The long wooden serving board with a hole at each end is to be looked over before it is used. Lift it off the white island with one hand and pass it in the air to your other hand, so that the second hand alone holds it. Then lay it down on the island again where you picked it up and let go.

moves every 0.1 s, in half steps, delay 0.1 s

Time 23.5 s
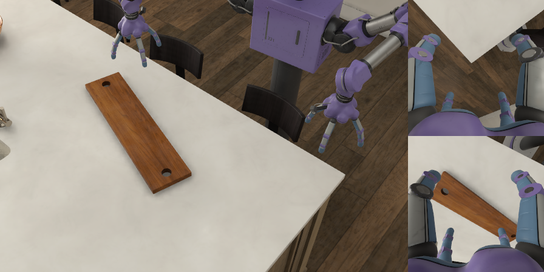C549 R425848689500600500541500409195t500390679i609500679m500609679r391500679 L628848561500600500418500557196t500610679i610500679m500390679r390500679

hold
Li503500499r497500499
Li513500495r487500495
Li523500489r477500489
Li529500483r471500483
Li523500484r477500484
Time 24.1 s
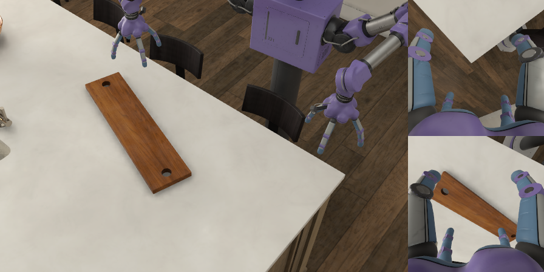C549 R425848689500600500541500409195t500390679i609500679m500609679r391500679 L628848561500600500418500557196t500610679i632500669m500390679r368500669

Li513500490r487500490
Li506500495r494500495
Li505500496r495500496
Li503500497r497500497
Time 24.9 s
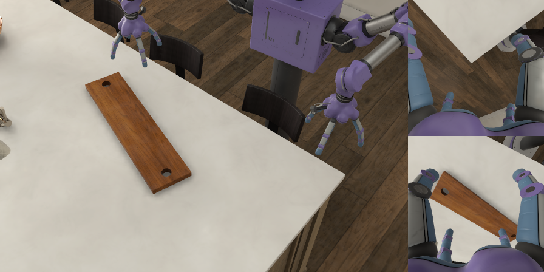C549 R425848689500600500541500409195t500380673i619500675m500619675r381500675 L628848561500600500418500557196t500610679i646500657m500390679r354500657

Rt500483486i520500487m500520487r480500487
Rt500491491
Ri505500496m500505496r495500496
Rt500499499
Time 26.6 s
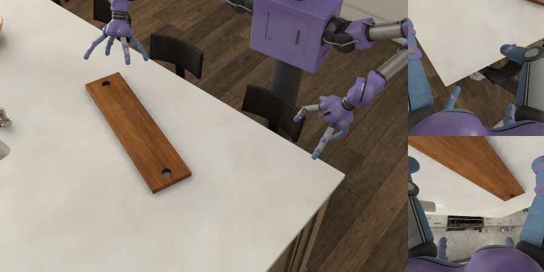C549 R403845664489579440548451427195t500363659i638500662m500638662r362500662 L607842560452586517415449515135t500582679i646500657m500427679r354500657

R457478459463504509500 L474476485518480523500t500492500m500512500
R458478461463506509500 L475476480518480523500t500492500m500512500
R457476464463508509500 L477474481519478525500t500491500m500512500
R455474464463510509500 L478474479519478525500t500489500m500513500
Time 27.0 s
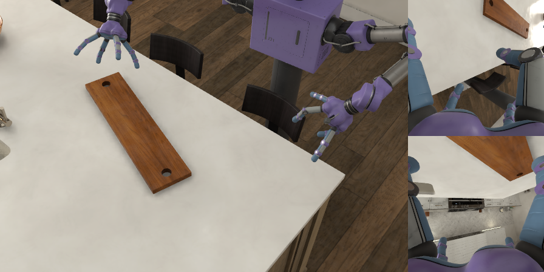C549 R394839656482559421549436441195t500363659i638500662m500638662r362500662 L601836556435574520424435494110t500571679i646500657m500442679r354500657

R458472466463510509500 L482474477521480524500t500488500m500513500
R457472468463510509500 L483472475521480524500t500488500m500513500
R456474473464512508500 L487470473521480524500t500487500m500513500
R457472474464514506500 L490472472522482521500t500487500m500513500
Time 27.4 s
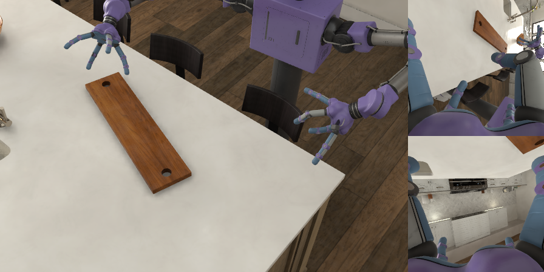C549 R384832649474535410549425456195t500363659i638500662m500638662r362500662 L596829551421558518439426472080t500557679i646500657m500457679r354500657

R459474478464516506500 L491472469522482521500t500487499m500506499
R457476481464516506500 L493472468523482523500t500487499m500505499
R460476482465516504500 L497474467523482523500t500487500
R460480482467518503500 L500474463523482523500t500500499
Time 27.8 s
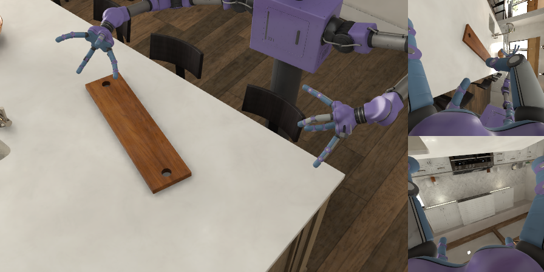C549 R375826644463510408549417472195t500363659i638500662m500638662r362500662 L595823545410541516457424452054t500540679i646500657m500466679r354500657

R462484486467520503500 L503474464524482522500t500496498i496500503m500512496r504500503
R464486487466520501500 L506474463524482522500t500496500i500500501m500501500r500500501
R466484490466520501500 L506478461524482522500t500490498i498500502m500509496r502500502
R468480491467518503500 L507478460524482522500t500485494i495500505m500517491r505500505
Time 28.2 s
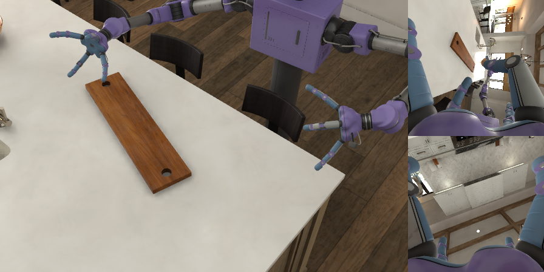C549 R367821641451487414547413486195t500363659i638500662m500638662r362500662 L595816536403524509476429434042t500534678i644500659m500472677r356500659

R473478498473514503500 L511482463521486519500t500502501i501500499m500497502r499500499
R477480503481512501500 L511486469518488517500t500499500i499500501m500501500r501500501
R477480507483510501500 L508488473516490513500t500507504i503500497m500486506r497500497
R479482507485508500500 L511488474514490514500i505500496r495500496
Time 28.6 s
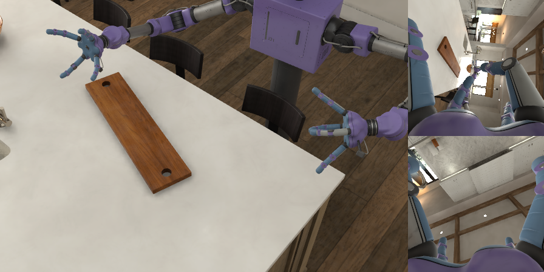C549 R361816642443472423547412497195t500363659i638500662m500638662r362500662 L597812529400510502493438422033t500529677i641500662m500477675r359500662

R476488505488510498500 L509492475514492514500t500503502m500492503
R476490505490510498500 L512492476514492514500
R474494506490510498500 L511494474513492512500i501500499r499500499
R469504509494514496500 L509484470515488515500
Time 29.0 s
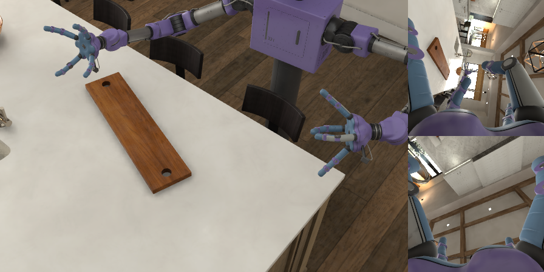C549 R355814643438467429546411501195t500363659i638500662m500638662r362500662 L600810523400500496503447415044t500532679i646500658m500469678r354500658

R458522513501522493500 L507474460516482517500
R459528510504520490500 L505468459514480518500
R473522498502512488500 L502472467511482515500
R483520490502504488500 L503478471510484513500
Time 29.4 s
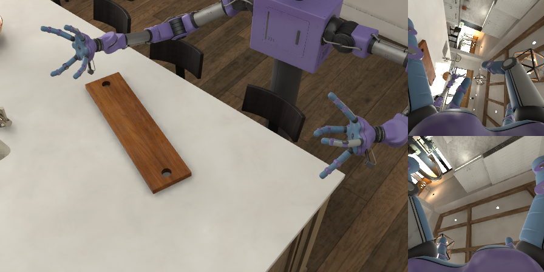C549 R347818646427470438541409496195t500363659i638500662m500638662r362500662 L601804515402489484519457412044t500532679i646500658m500468679r354500658

R486518486502502490500 L504480472510486513500
R490520480502498490500 L503480475510486513500
R495520476502496490500 L503480475512486513500
R497520471502494490500 L505480476512488513500
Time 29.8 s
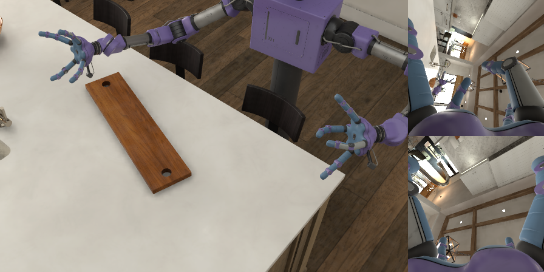C549 R345822642425476438534406495195t500363659i638500662m500638662r362500662 L602799509405482473532466411044t500532679i646500658m500468679r354500658

R500520470502494490500 L507480475512488513500
R506516463501490493500 L507482475512488514500
R513512458501488493500 L507482475512488514500
R517516452501486493500 L507482475515488515500
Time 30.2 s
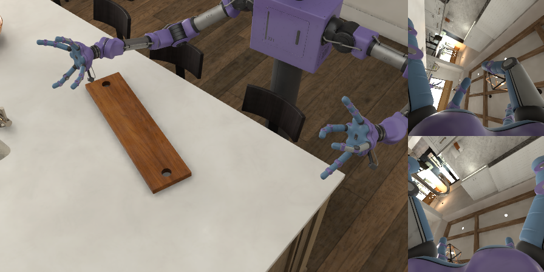C549 R345826635427482434528404496195t500363659i638500662m500638662r362500662 L604795503410476463542479412044t500532679i646500658m500468679r354500658

R524526438505484491500 L509480470520486518500
R530538427508484488500 L512480465524484521500
R537546422510484487500 L512484465524484522500
R542550422510484487500 L511486469526486522500
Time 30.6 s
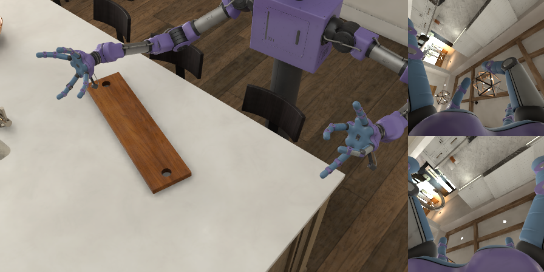C549 R352835618435491424521402494195t500363659i638500662m500638662r362500662 L607790495420471448554502416044t500532679i646500658m500468679r354500658

R542550424511484485500 L510488472526488522500
R547548424511484485500 L507492475523488519500
R550544423512484487500 L501498480514486507500
R553544424514484486500 L498500486509484501500
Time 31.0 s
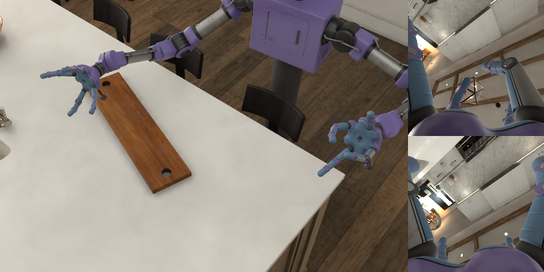C549 R361844604443502418513401489195t500363659i638500662m500638662r362500662 L609789490428470438559521422044t500532679i646500658m500468679r354500658

R555540428512484487500 L500500485516488507500
R559536428513484488500 L502500484524490516500
R563536428513482488500 L498504486530492520500
R564532430513482488500 L495506489532494519500
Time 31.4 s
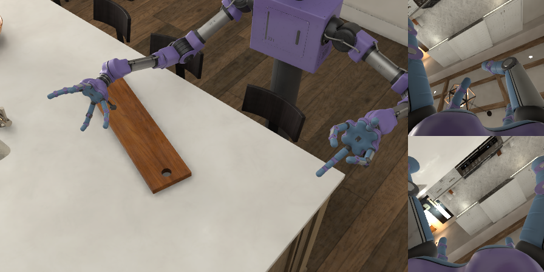C549 R374853587453514413505402481195t500363659i638500662m500638662r362500662 L609789487435475428563535431044t500532679i646500658m500468679r354500658

R568532433513482490500 L492508492532496519500
R570528434513482490500 L490508496532496519500
R573526435513482490500 L485512500531498517500
R575524436513482490500 L479512507533500517500
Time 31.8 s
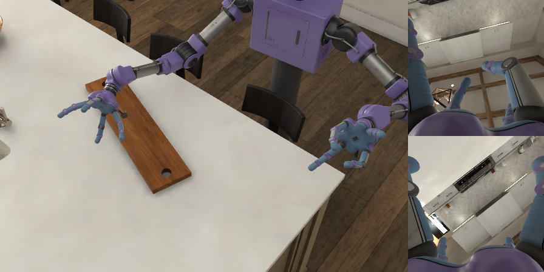C549 R389860573467526409501404472195t500363659i638500662m500638662r362500662 L607791485441484421558560444044t500532679i646500658m500468679r354500658

R579522439514482492500 L475512513533502517500
R580522443514482492500 L475514513532502515500
R583518444514480492500 L482518503534500514500
R586514445514480492500 L494522490533496517500
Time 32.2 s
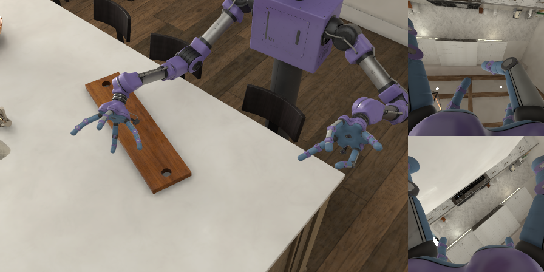C549 R409866558482538409500408462195t500363659i638500662m500638662r362500662 L602795487441499419548580464044t500532679i646500658m500468679r354500658

R587514449515480494500 L509528470531492517500
R588512451516480496500 L522534454529488518500
R591512454516480496500 L525538451529486518500
R592510456516480496500 L524540453528486516500
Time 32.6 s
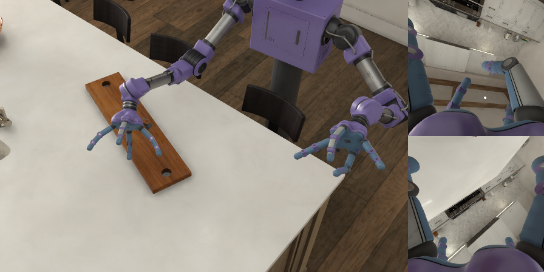C549 R429869548497548412503412452195t500363659i638500662m500638662r362500662 L605803479447509416538592487044t500532679i646500658m500468679r354500658

R592508462516480496500 L522542459528486516500
R595504463516480498500 L518544460531486517500
R597502467517478499500 L515546463531486517500
R597502469517478499500 L514548466529486518500
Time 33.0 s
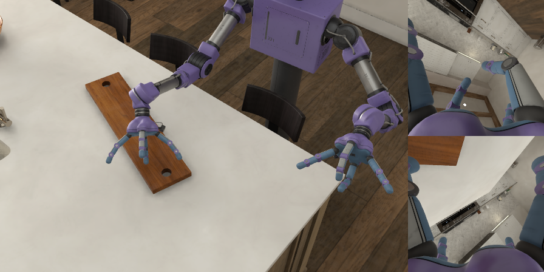C549 R448871541508557418508418444195t500363659i638500662m500638662r362500662 L609811471452521414527596508044t500532679i646500658m500468679r354500658

R597500473517478499500 L511548469529484518500
R587500479515480500500 L507542475526486515500
R549498488 L503524486
L501508497504498500500
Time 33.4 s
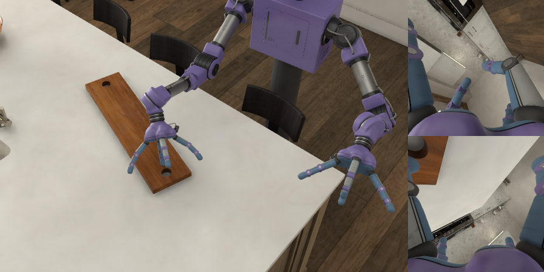C549 R467871536519565427517424437195t500363659i638500662m500638662r362500662 L611821465458532415513595529044t500532679i646500658m500468679r354500658

hold
R500500500
R502504499 L500500500
R502516499 L497504503504498500500
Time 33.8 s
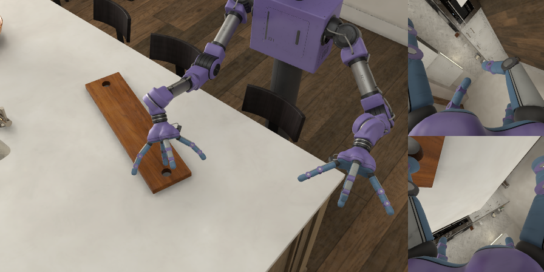C549 R468871536520565427517424437195t500363659i638500662m500638662r362500662 L612822465458532415514595530044t500532679i646500658m500468679r354500658

R499534498 L490512508510494502500
R500550496 L480522515514488503500
R500556496 L473532520520484502500
R500550496500500500500 L466538523527480502500
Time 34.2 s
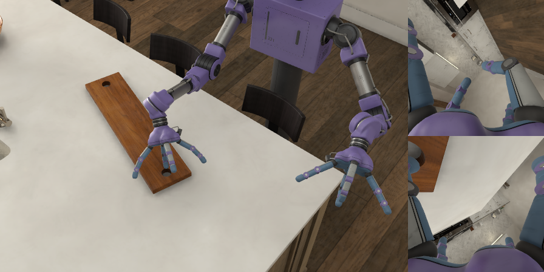C549 R468881535520565427517424437195t500363659i638500662m500638662r362500662 L608826468464540416509591540044t500532679i646500658m500468679r354500658

R501538497 L463542526529478503500
R504526498 L461544527532476504500
R510516498500498500500 L463544526532476504500
R521508498500494500500 L463544526531478502500
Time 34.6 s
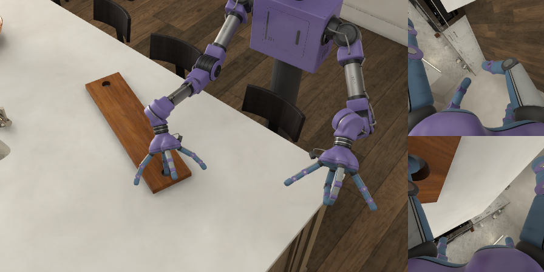C549 R469887534520565427517424437195t500363659i638500662m500638662r362500662 L602835473474556421499582558044t500532679i646500658m500468679r354500658

R532502498500490500500 L463544526531478502500
R540500497500488500500 L463544526531478502500
R548500495500486500500 L461546527532478504500
R565500495501484497500t500501501 L463544526530476505500
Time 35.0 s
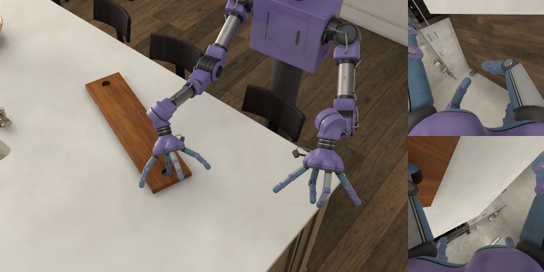C549 R475887534525566429524425439195t500362658i638500662m500638662r362500662 L594845479485572432487566573044t500532679i646500658m500468679r354500658

R578500496502484495500t500502501 L465544525529476503500
R585500495501484493500 L465544525531478502500
R588500494498484490500t500507504 L465544525532478504500
R592496492495484489500t500508505 L465546525530478505500
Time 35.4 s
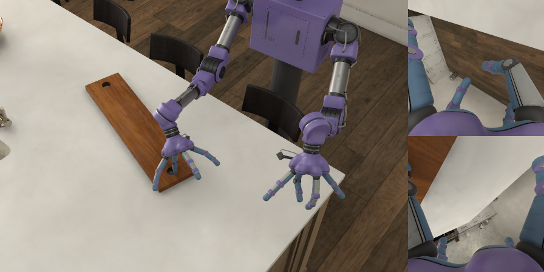C549 R489888535534568436536427442195t500358655i638500662m500638662r362500662 L586855485493585448471548583044t500532679i646500658m500468679r354500658

R589494496493482488500t500509506 L465546525530478505500
R591492499489480485500t500510506 L467544524530478505500
R588490505489480483500t500511507 L467546524531478502500
R587488507488480481500t500512507 L467546524531478502500
